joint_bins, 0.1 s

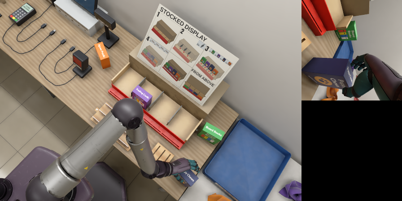R joints 10 73 -29 110 11 -50 -22, 445 -364 138, -3 -71 -70, 98 -14 11, 67, tips 15 5 124, 21 87 125, 4 87 126, -12 89 122, -27 87 109. Torso joints 924. Base. Camera 229 -215 1322, 31 17 -94, 61 -79 7

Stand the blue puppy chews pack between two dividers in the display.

129 131 129 125 129 127 128 159 128 130 128 128 126 128 128 126 128 128 126 128 128 128 128 128 128 128 128
